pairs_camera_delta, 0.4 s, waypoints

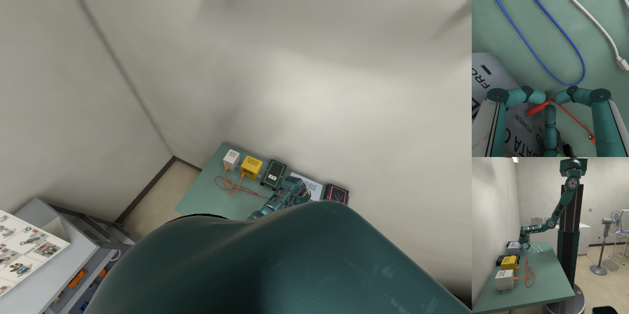R 306 258 861, -5 61 79, -100 1 -7, 17, tips 0 -17 137, 14 8 137, -14 8 137. Base. Head -38 57. Camera 896, 0 -54 -84

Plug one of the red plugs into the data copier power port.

position x=+1 y=-1 z=+4 rotation rx=+5.4 ry=+2.7 rz=-1.4 grip=+1 thumb thumb_x=+0 thumb_y=+0 thumb_z=+1 index index_x=+0 index_y=+0 index_z=+0 middle middle_x=+0 middle_y=-1 middle_z=+0 | base forward=+0 left=+0 turn_left=+0.0
